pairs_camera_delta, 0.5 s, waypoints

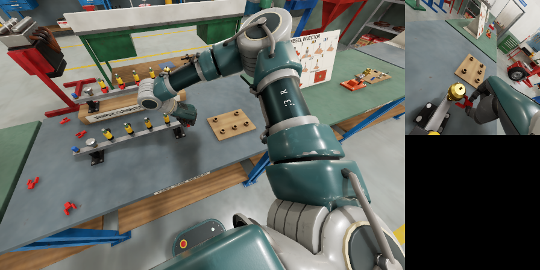R -64 -51 599, 1 58 81, 94 -29 20, 2, tips 15 34 124, 16 57 126, 6 45 63, -10 42 56, -22 42 51. Base. Camera 553, 0 -60 -80

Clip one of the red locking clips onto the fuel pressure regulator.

position x=-9 y=-15 z=+14 rotation rx=+0.4 ry=+0.4 rz=+0.6 grip=-2 thumb thumb_x=+1 thumb_y=+14 thumb_z=-5 index index_x=+2 index_y=-15 index_z=-6 middle middle_x=+0 middle_y=+0 middle_z=+0 ring ring_x=+0 ring_y=+0 ring_z=+1 little little_x=+0 little_y=+0 little_z=+0 | base forward=+0 left=+0 turn_left=+0.0
